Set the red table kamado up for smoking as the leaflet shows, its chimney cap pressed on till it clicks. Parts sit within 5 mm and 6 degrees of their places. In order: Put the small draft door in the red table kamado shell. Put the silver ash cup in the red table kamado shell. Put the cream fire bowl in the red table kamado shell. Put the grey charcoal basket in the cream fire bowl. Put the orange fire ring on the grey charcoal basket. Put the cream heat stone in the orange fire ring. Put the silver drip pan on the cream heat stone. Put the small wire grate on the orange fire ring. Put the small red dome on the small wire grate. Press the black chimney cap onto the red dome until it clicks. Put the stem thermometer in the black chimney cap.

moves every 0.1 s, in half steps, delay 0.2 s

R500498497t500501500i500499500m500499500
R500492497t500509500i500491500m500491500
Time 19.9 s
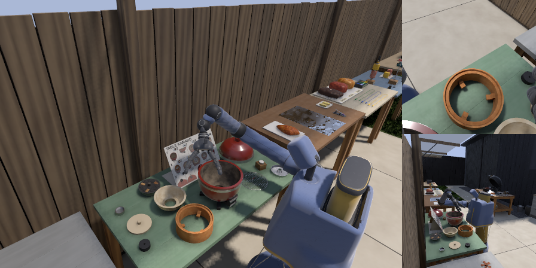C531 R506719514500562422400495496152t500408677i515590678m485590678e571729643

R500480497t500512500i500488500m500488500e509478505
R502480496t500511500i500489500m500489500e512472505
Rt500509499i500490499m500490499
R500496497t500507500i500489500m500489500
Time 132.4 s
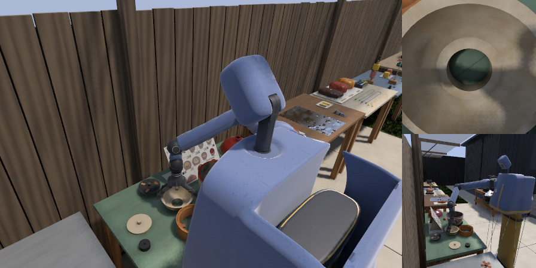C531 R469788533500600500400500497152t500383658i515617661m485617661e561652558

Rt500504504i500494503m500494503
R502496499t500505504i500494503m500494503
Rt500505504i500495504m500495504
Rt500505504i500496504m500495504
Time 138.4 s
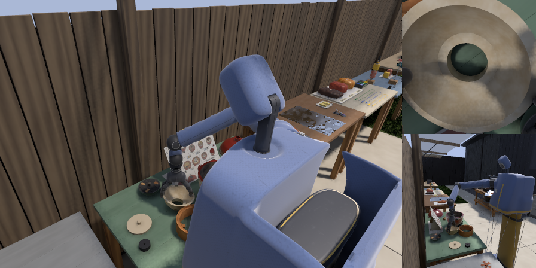C531 R468780534500600500400500498147t500419679i515588677m485589676e563647559

Ri500485502m500484503
hold
R500498497500500500500t500504499i500492500m500489501
Rt500505498i500491500m500489500
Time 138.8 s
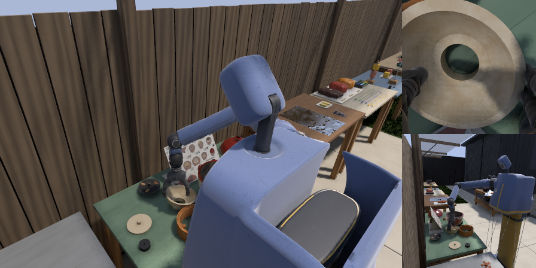C531 R468778534500600500400500498113t500436684i515571683m485574682e563647559

Rt500506497i500491499m500489499
Rt500507497i500491498m500489498
Rt500508497i500490498m500487498
Rt500507498i500493499m500491500
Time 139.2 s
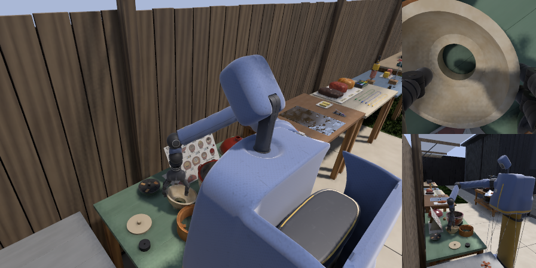C531 R468778534499600500400499498100t500443681i515564682m485566682e563647559

Rt500512501i500489501
Rt500538504i500481505m500476506
Rt500565498i500464509m500460509
Rt500583481i500462507m500455507
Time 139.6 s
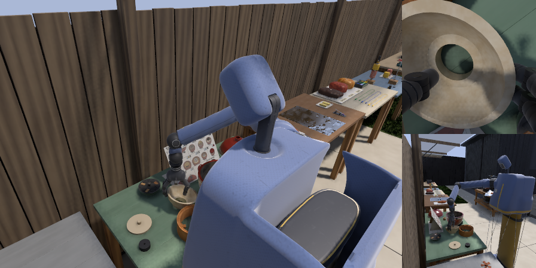C531 R467778534499600500400499498083t500454680i515557681m485561681e563647559

Rt500566475i500462503m500459503
Ri500469498
Rt500528483i500483499m500480500
Rt500523487i500451488m500446490
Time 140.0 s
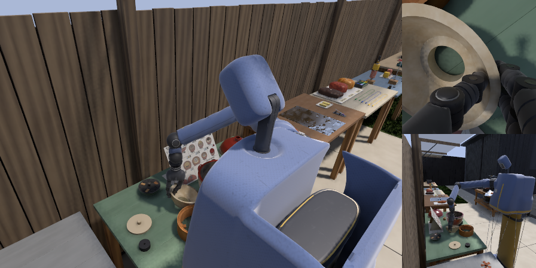C531 R467778534499600500400499498004t500515679i515539691m485545691e563646559

Rt500519487i500405437m500395430
Rt500504488i500409366m500405360
Rt500499485i500450338m500451335
Rt500524480i500485343m500480340
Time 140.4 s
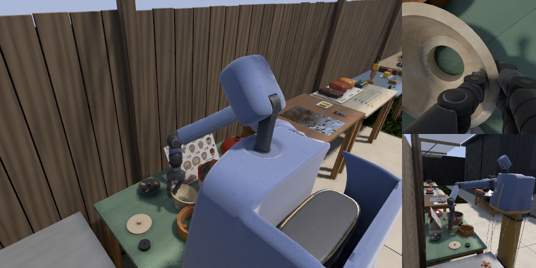C531 R466777534499600501400499497003t500499685i515522689m485527690e563646559

Rt500537483
Rt500557478i500528373m500523365
Rt500562475i500532420m500531375
Rt500550473i500529422m500532427
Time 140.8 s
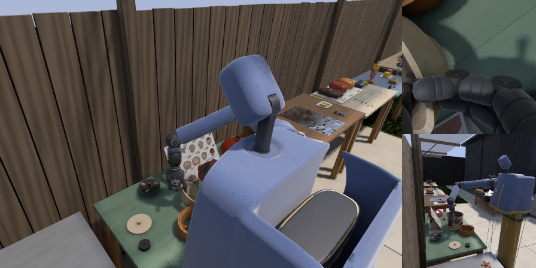C531 R467777534499600501400499496000t500452684i515462607m485480650e563646559

Rt500531483i500524423m500522433
R499498496t500513495i500521423m500520433
Rt500507499i500521424m500520434
Rt500507499m500516434
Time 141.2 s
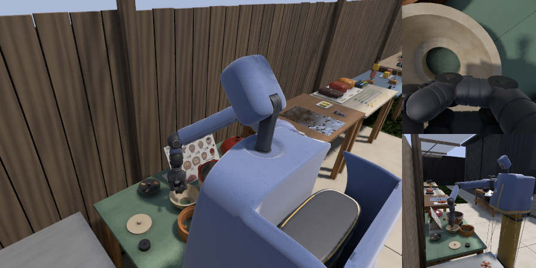C531 R468778534500600500400500498000t500500664i515470605m485473593e563647559

R502496499t500509497m500518436
R500478497t500510496i500522425m500520434
R500456497500502500500t500511495m500522435
R506444498500514500500t500510496i500522426m500517435
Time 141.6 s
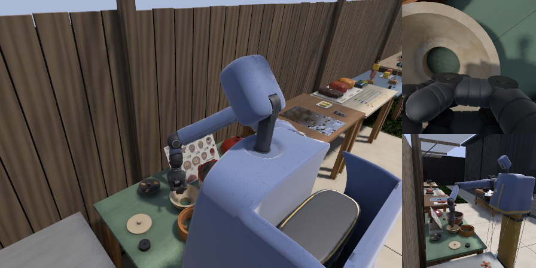C531 R468778534500600500400500498000t500493668i515469605m485472593e563646559

R512442498500526500500t500511495i500523426m500520437
R516450500500532500500t500511495i500523427m500521435e521480504
R517462499499536498500t500511496m500523436e521482504
R516468500499536498500t500511495m500518436e520490502
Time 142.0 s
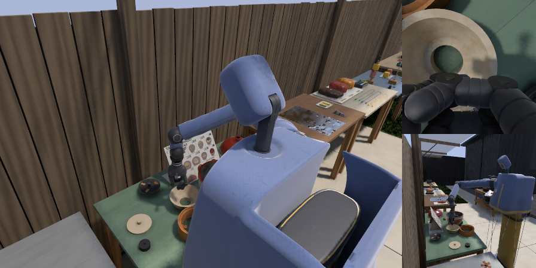C531 R470766534499600500401499511000t500492667i515469604m485472593e568641560

R514470501500532500500t500510494i500524428m500521438e515476503
R510476500500526500500t500510496m500522436e507472502
R507480496500518500500t500510495i500524429m500524437e504474502
R505488496500508500500t500509496m500519437
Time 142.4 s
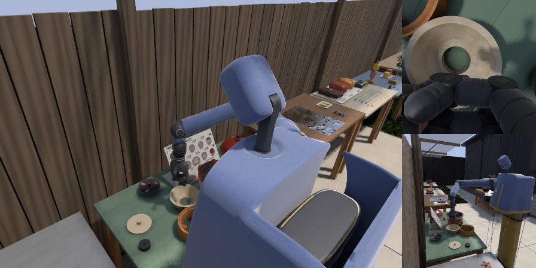C531 R473760535499600500407499536000t500493665i515469604m485472593e571636561

Rt500509495m500522439
Rt500509497i500525429m500524437
Rt500509496m500525438
Rm500520438
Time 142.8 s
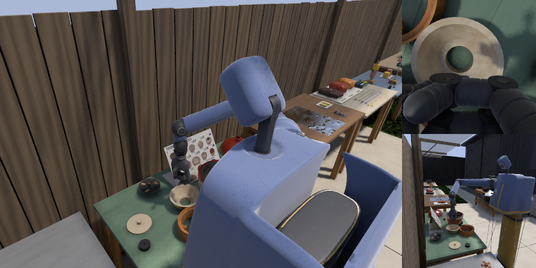C531 R474758535499600500409499541000t500493663i515469604m485471593e572633561

Rm500523440
Rt500503497i500515436m500510441
Rt500482507i500498462m500488472
Rt500439511i500491519m500486526
Rt500407495i500532568m500525575
Rt500419483i500604584m500596589
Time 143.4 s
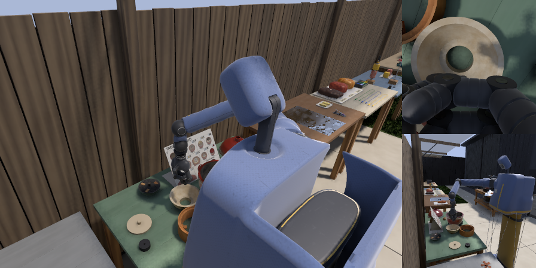C531 R474758535499600500409499541000t500475668i515463604m485465596e572634561

Rt500446480i500658540m500653549
Rt500478488
Rt500490495i500569476m500580474
Rt500496499m500532482
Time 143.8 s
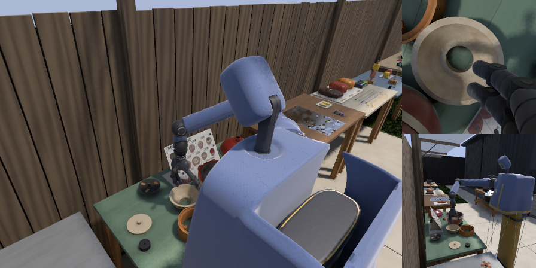C531 R474758535499600500409499541152t500385656i515573685m485566686e572634561

Ri500509494m500514491
Rt500500501i500507496m500506496
Ri500505496
Rt500501501i500505496m500500499
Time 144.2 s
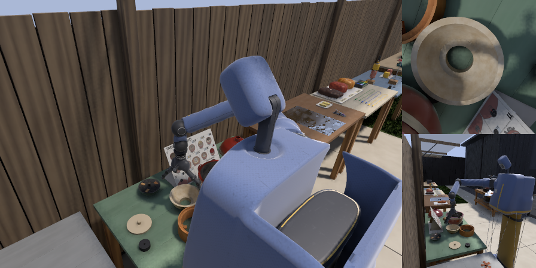C531 R474758535499600500409499541152t500379654i515614665m485618663e572634561

Rt500501501i500501499
Ri500501499
Ri500501499m500502498
Rt500501501i500503496m500500498
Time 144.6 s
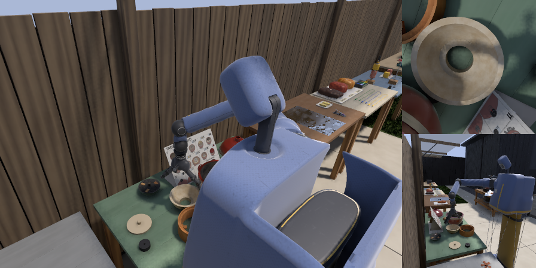C531 R474758535499600500409499541152t500380655i515620661m485618662e572634561

hold
hold
R507514499i500498500
R516536500
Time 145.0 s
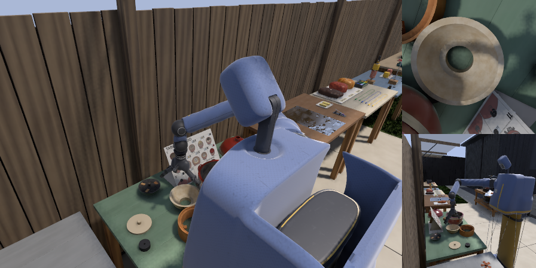C531 R474758535499600500409499541152t500381656i515622658m485618661e572634561

R527556501500500497500
R530568502
R523570499e510534497
R514566499
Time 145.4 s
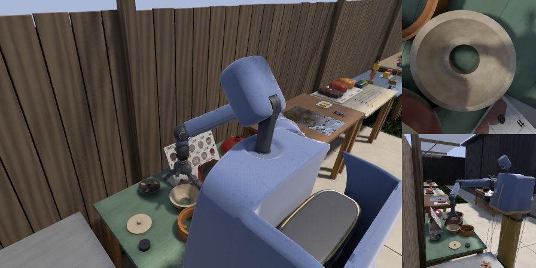C531 R479770536501600500409501541152t500381656i515618660m485617661e574640560

R506550498
R503540497
R500530497
R500528497
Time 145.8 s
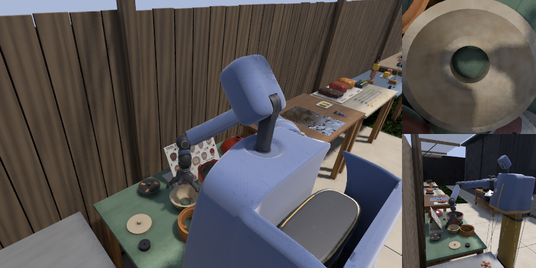C531 R481783536501600500409501541152t500381656i515618660m485617661e573646560

R499514498
hold
hold
hold
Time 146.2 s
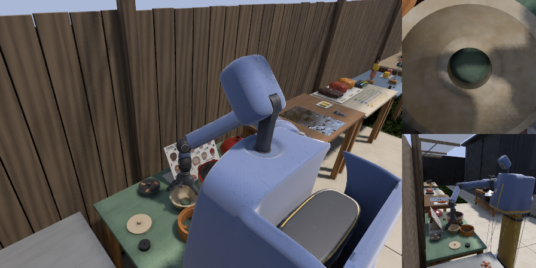C531 R481787536501600500409501541152t500381656i515618660m485617661e573649559

Rt500505505i500494503m500494503
hold
Ri500494503m500494503
Rt500504504i500495504m500495504
Rt500504504i500495504m500495504
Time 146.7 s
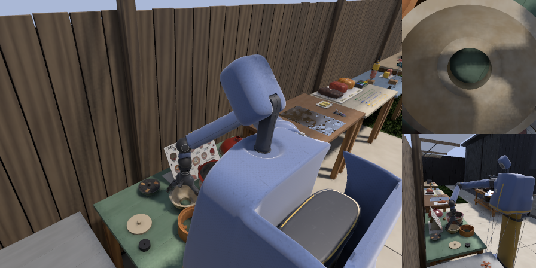C531 R481787536501600500409501541152t500386661i515612663m485612664e573649559

Rt500505504i500495504
Rt500506505i500494505m500495504
Rt500506505i500494504m500499500
Rt500502502i500494504
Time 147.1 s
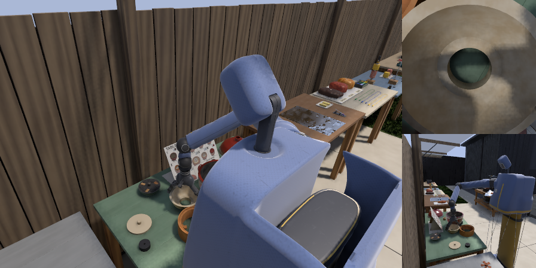C531 R481787536501600500409500541152t500391665i515607668m485608667e573649559

Rt500505502i500496501m500496502
Rt500512505i500490504m500489506
Rt500520509i500484507m500483509
Rt500521510i500483508m500482509
hold
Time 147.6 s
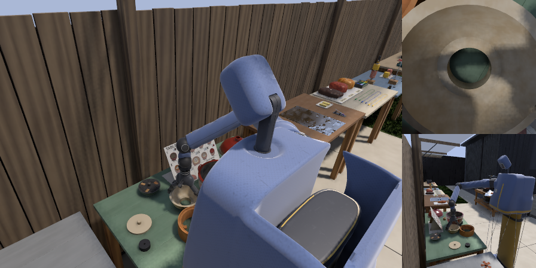C531 R481787536501600500409500541152t500393666i515605669m485606668e573649559

hold
Rt500521510
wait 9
R500500497500498500500
hold
hold
R500502497
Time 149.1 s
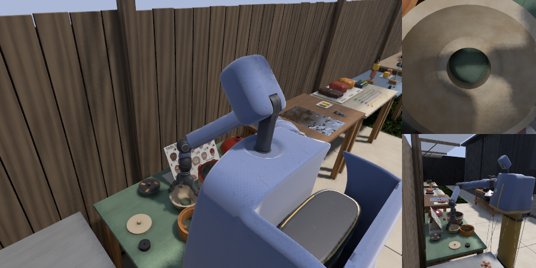C531 R481787536500600500409500541152t500393667i515604669m485605668e573649559

R500506497
R500508497
R500510497
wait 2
R500512497
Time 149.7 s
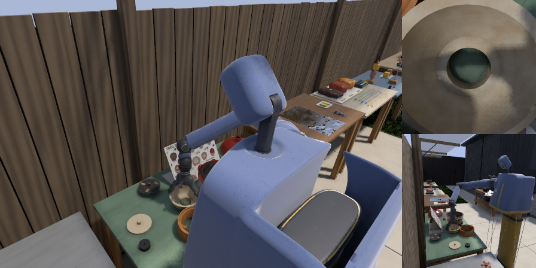C531 R481787536500600500409500541152t500393667i515604669m485605668e573649559

R500514497
R500516497
R502518499
hold
R502518496
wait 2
R502518496
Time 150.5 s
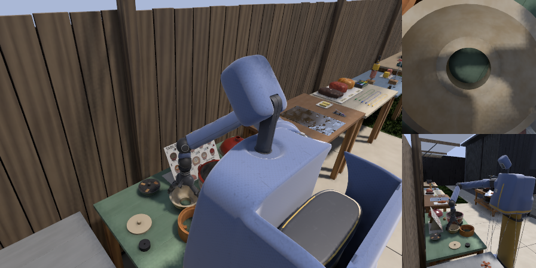C531 R481787536501600500409500541152t500392666i515604669m485605668e573650559

R502520496
R502524496
R502524496
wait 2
R502514496
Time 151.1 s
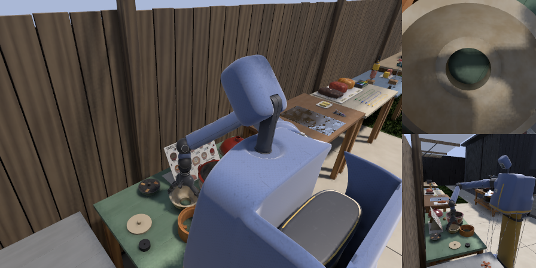C531 R481788536501600500409500541152t500391665i515604669m485605668e572650559

R502508496
R502504496e500500500
R502500496e501494502
R502500496e503500500
hold
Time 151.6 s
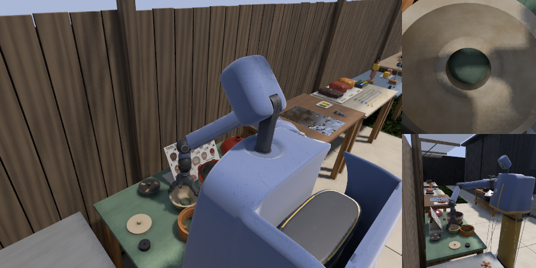C531 R481788536501600500409501541152t500391666i515604669m485605668e572649559

R502500496
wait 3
R502498496
hold
R502496496
R502494496
Rt500521510i500482508
R500492497
hold
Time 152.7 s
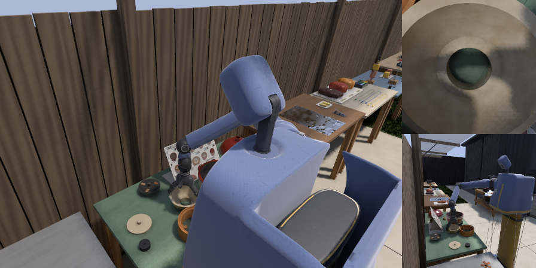C531 R481788536501600500409501541152t500392666i515604669m485606668e572649559

R499490496
R497488497
hold
R497488500
hold
R499488498
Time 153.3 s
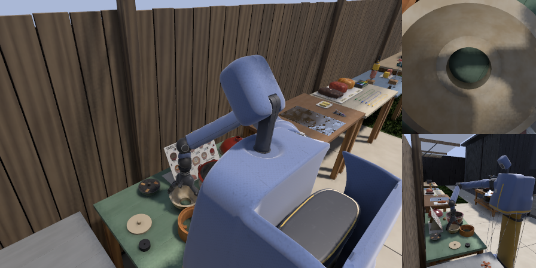C531 R481787536501600500409500540152t500392666i515604669m485605668e573649559

hold
hold
hold
R500498497501500502500
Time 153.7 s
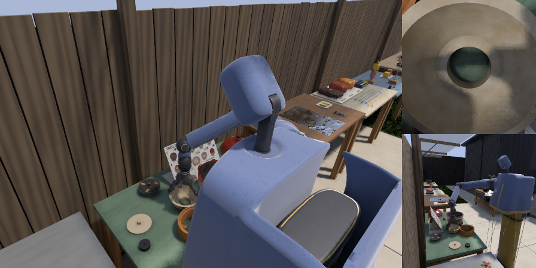C531 R481786536501600500409500540152t500392666i515603670m485604669e572648559

R500502497
R502506496501500504500
R505510496502500506500
R506514495
R506518495
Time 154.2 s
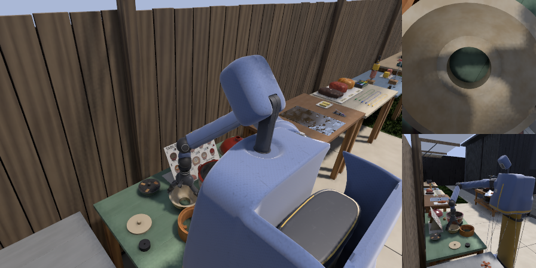C531 R480787536499600500409499541152t500392666i515603670m485604669e573649559

R506522495
R508522494
hold
R509516492
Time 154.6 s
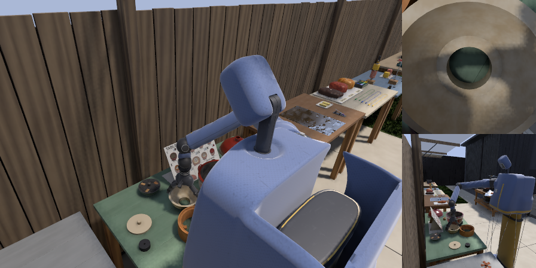C531 R480788537499600501409499540152t500393666i515605668m485606668e573650559

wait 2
R509510492
R509504492
R505500493
R502496496
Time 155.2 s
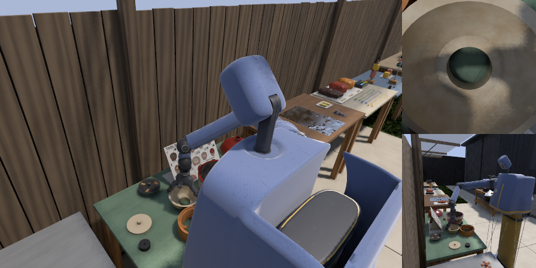C531 R480788537499600501409499540152t500393666i515605668m485606668e573650559

R494496499t500522510i500483508m500483508
R486496501
R480496504
R477496506e490496500
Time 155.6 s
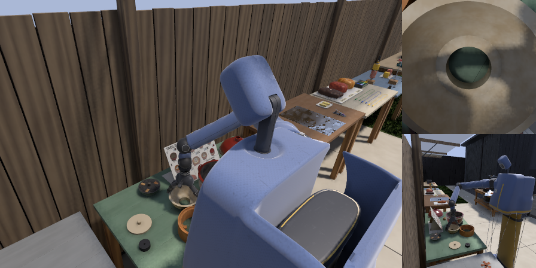C531 R479788537499600501409499541152t500392666i515604669m485605669e572650559

R478496508i500486506m500486506
R478496508
R478496508
R479496506
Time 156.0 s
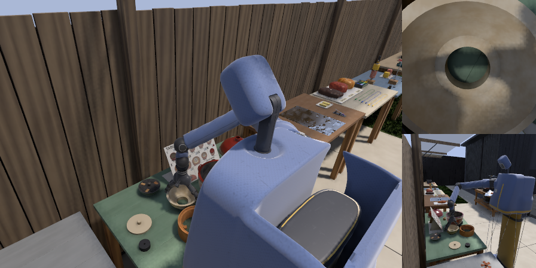C531 R475788539499600501409499540152t500391665i515603670m485604669e568649559

R484496503
hold
hold
Rt500525512i500487506m500487506
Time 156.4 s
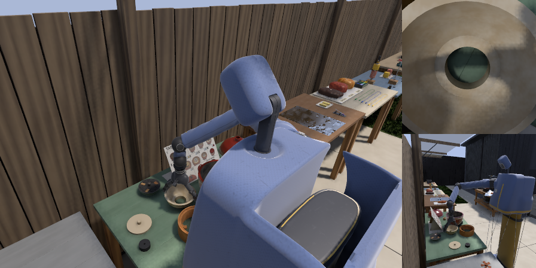C531 R472788540499600501409499540152t500391665i515603669m485604669e566650559

R500496497t500518509i500490505m500490505
Rt500506503i500496502m500496502
Rt500498499i500499500m500499500
Rt500497498i500501499m500501499
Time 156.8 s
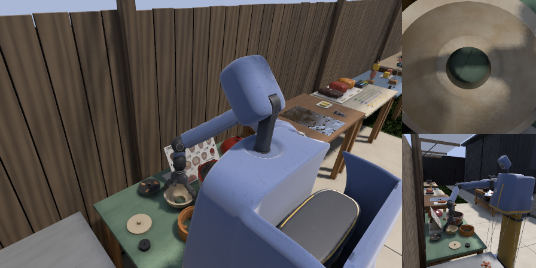C531 R472787540499600501409499540152t500392666i515605669m485606668e566649559

Rt500496497i500502498m500502498
Rt500495495i500503497m500504497
Rt500495495i500508494m500508495
Ri500508495
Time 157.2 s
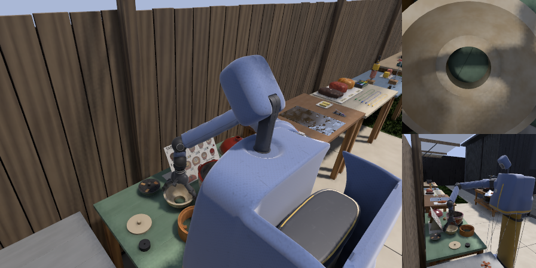C531 R472787540498600501409498541152t500388663i515608666m485608666e567649559

Rt500498499i500506497
Rm500501499
hold
hold
hold
